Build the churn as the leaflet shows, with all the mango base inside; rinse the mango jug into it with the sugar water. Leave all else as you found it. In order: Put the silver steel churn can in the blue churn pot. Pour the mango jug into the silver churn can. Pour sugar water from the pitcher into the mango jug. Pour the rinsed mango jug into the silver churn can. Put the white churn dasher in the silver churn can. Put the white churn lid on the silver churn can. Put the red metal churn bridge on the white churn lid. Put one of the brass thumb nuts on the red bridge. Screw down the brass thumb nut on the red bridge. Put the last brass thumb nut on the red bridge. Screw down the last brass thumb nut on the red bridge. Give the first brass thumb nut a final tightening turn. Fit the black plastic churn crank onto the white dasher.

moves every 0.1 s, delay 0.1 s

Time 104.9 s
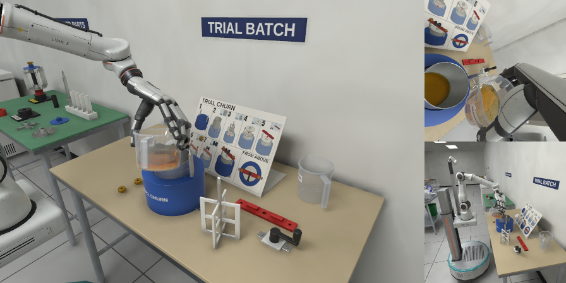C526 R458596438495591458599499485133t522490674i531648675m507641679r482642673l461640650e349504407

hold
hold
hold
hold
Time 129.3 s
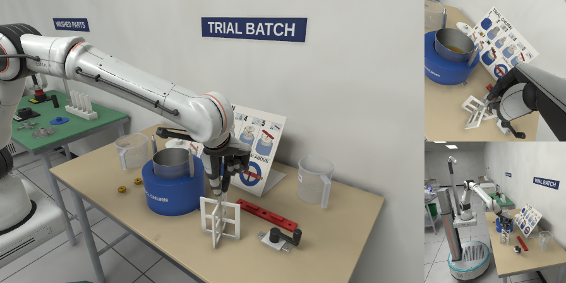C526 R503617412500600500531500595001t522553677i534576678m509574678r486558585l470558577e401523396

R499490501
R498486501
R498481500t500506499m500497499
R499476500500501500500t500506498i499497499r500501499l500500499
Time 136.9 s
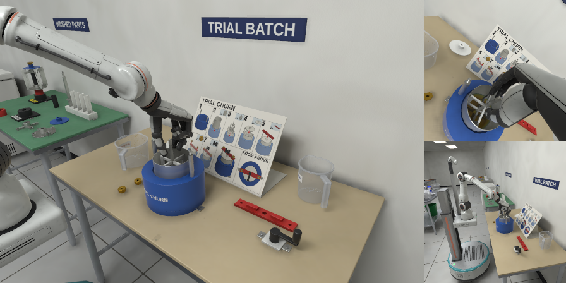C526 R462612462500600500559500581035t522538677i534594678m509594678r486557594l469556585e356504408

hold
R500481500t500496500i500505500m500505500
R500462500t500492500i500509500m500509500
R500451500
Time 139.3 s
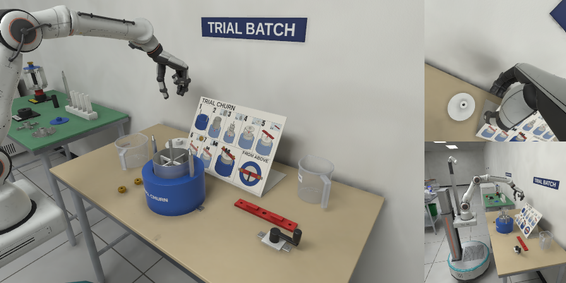C526 R452594556500600498575501566052t521530677i534603678m509603678r486557594l470556584e374519448

R498540518501503500500
R498542510501502500500
R500542504501502499500
R500542499501502499500
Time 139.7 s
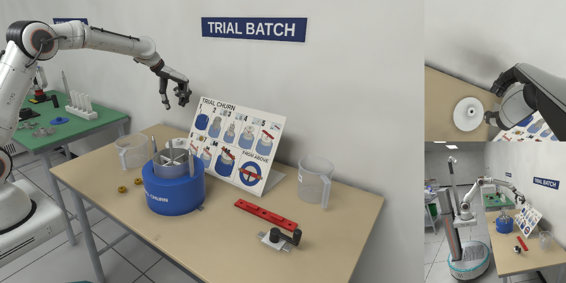C526 R452612565500600499577501563052t521530677i534603678m509603678r486557594l470556584e377525455

R500542498
R500542498501502500500
R500542498
R500540498
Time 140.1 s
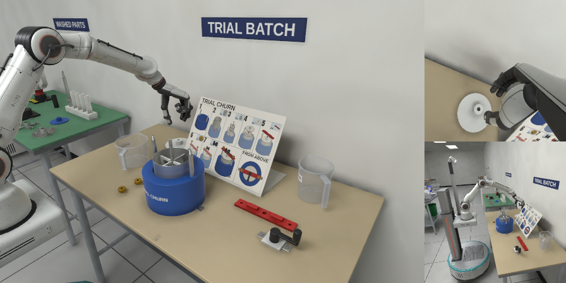C526 R452631565500600499579501561052t521530677i534603678m509603678r486557594l470556584e379529459

R500536498500501499500
R500522498
hold
hold
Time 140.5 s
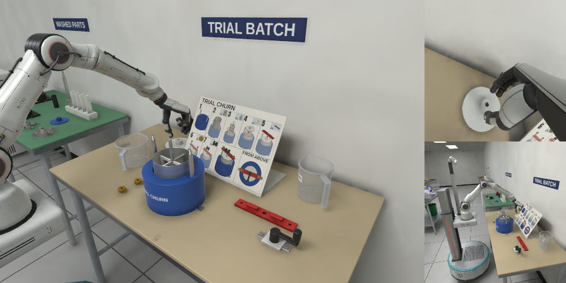C526 R452644564500600499580500560052t521530677i534603678m509603678r486557594l470556584e380533462

hold
hold
hold
R500511500501501501500
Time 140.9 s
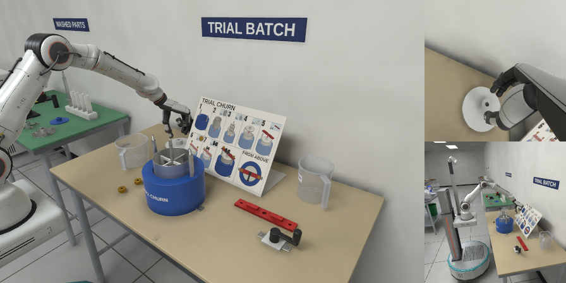C526 R452644564500600499580500560052t521530677i534603678m509603678r486557594l470556584e380533462

R501523500
R501525500
R500518499
R500509499
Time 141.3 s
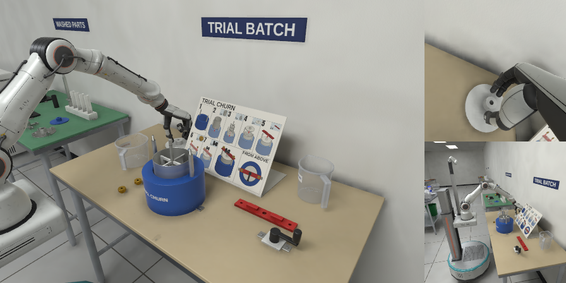C526 R452653565499600500580501559052t521530677i534603678m509603678r486557594l470556584e382537465

hold
hold
hold
hold
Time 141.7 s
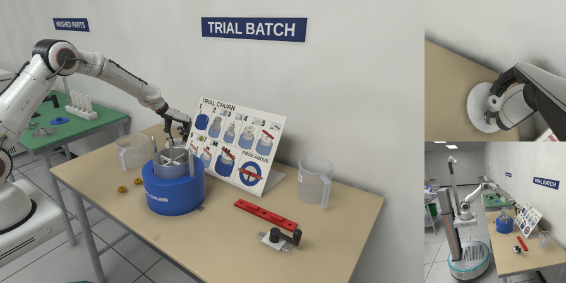C526 R452654565500600500580500559052t521530677i534603678m509603678r486557594l470556584e383537465

hold
Rt500507500i500495500m500495500
hold
Rt500507500i500495500
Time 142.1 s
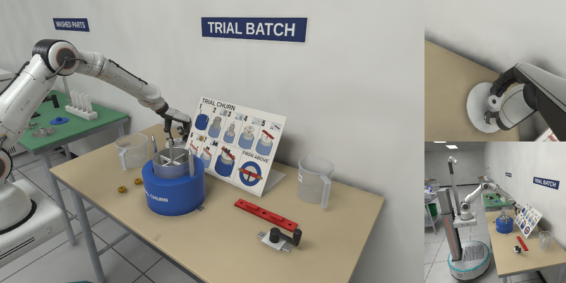C526 R452654565500600500580500559046t522533677i534601678m509601678r486557594l470556584e383537465

Rt500505500i500494500m500495500
Rt500505500i500495500
Rt500505500i500494500m500495500
Rt500505500i500494500m500495500
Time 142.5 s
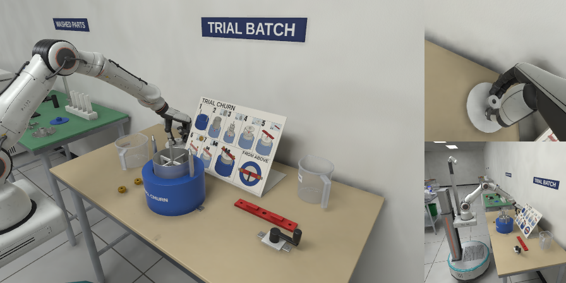C526 R452654565500600500580500559033t522540677i534594678m509595678r486557594l470556584e383537465

Rt500500499i500498500m500495500
Rt500502499i499498499m499500500
Rt500508498i499496499m500499499r500500499l500500499
Rt501515497i499494499m500497499r500500496l500500496
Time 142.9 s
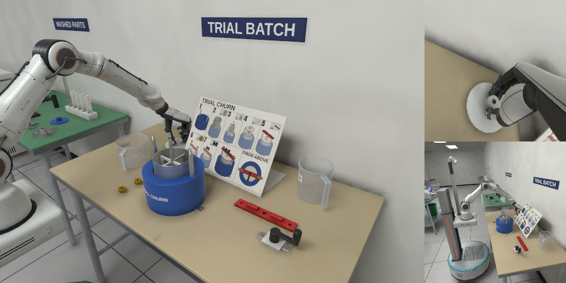C526 R452654565500600500580500559031t522540677i534592678m509592678r486557594l470556584e383537465

Rt501516496i499493498m500495498l501500496
Ri499492498m500494498r500500496l501501496
Rr500500496l501501496
Ri499491498r500500496
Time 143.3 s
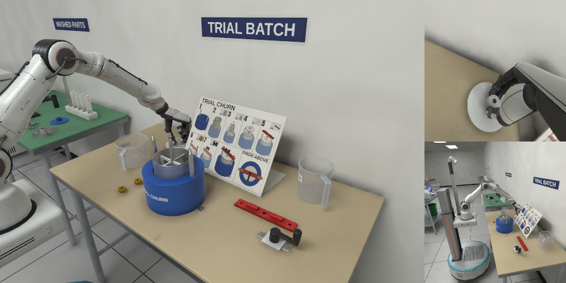C526 R452654565500600500580500559028t521543676i534592678m509592678r486557589l470556580e383537465

Rr500501496l500501497
Rm500493498r500501496l500501497
R500494499r500501496l500501497
R500485499t502515496r499501496l500501497
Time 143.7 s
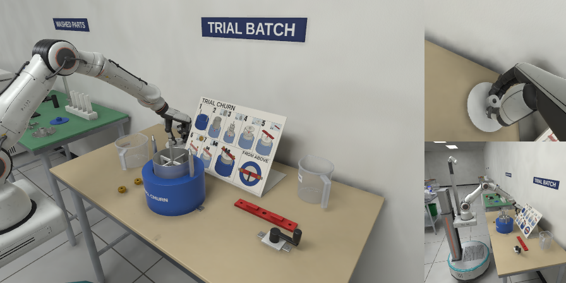C526 R452654565500600500580500559028t521543676i534591678m509592678r486558584l470558576e382537465

R500472499
R500461499500499500500r499502498l500501498
R500453499500498500500
R500449499500498500500
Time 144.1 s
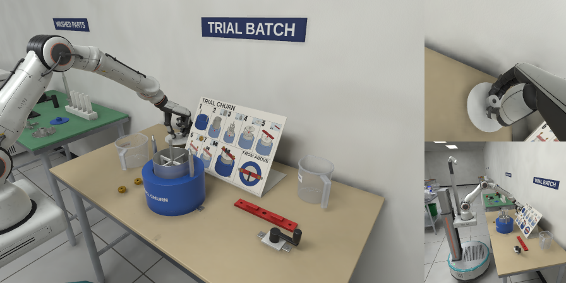C526 R452641565500600500580500560028t521543676i534592678m509592678r486559581l469559573e380531460

R500447496500498500500r500502498
R501447492500497501500
R502450484500497501500
R503455473499497501500
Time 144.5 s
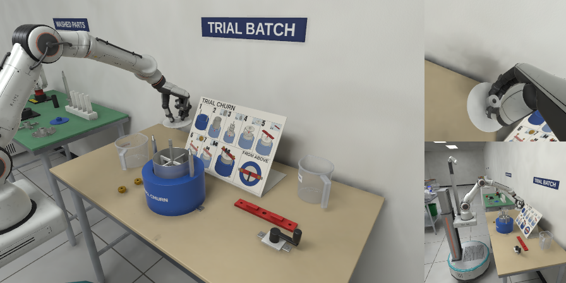C526 R452619563500600501577499563028t521543676i534592678m509592678r486561579l469559572e376523452

R504463462499497501500
R505473454500497500500
R504482449500497500500
R504487448500497501500
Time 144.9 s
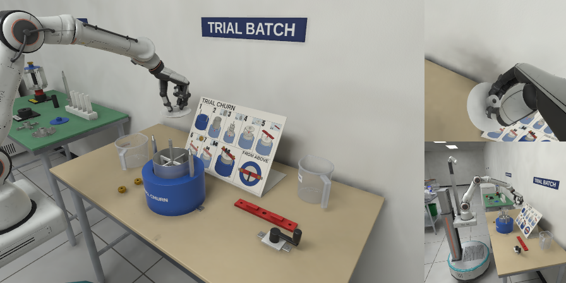C526 R454604546500600501574499567028t522543676i534592678m509592678r486561579l469559572e371513437

R505489448499497501500
R505490447499497501500
R505489446499497501500
R504489447499497501500
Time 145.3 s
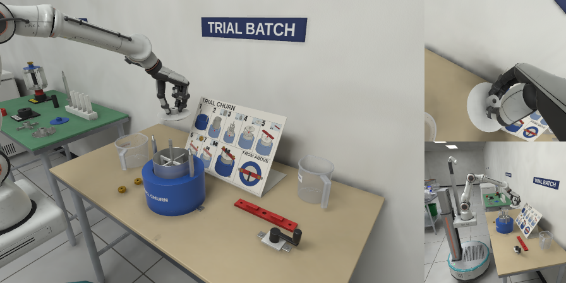C526 R456600523500600501571499570028t522543676i534592678m509592678r486561579l469559572e364507423

R504490448499497501500
R505490447499497501500
R505490447499498501500
R504490447499498501500
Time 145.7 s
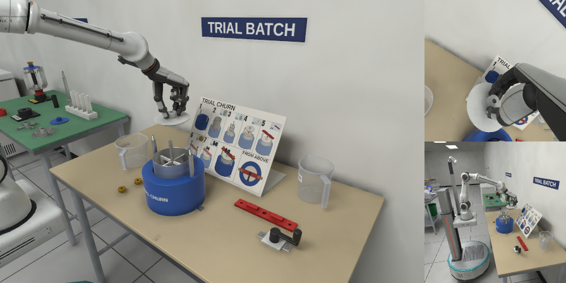C526 R458595500500600502568499574028t522543676i534592678m509592678r486561579l469559572e357505413

R504489447499497501500
R505489448498497501500
R505490447498497501500
R504491447499497501500
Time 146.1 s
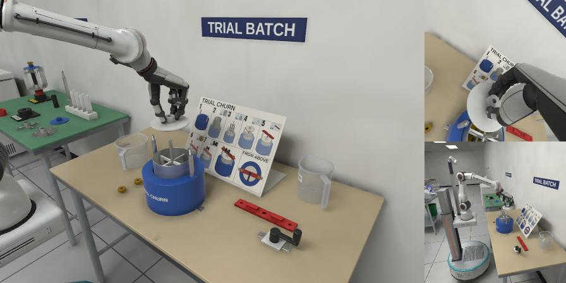C526 R460590477500600501565499576028t522543676i534592678m509592678r486561579l469559572e350504407

R504498456
R502512474499499501500
R501517489498499501500
R500510497
